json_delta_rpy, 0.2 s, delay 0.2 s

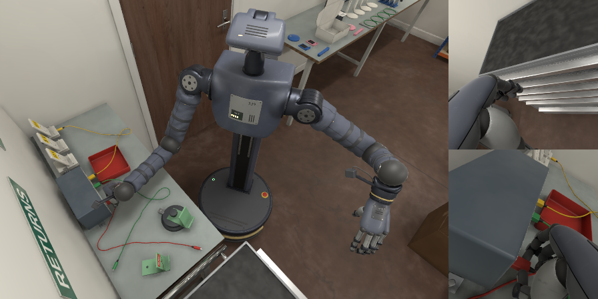R 500 -470 42, 17 -14 -98, -52 -86 3, 4, tips 17 34 106, 18 62 109, 6 45 63, -10 43 56, -22 41 51. L 430 457 323, 0 0 -100, -100 0 0, 96, tips 15 12 123, 21 -106 124, 4 -106 125, -13 -107 122, -28 -104 102. Base. Camera 839 125 1107, -59 -16 -79, -31 95 4

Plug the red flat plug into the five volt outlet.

{"right": {"grip": 0.00}}
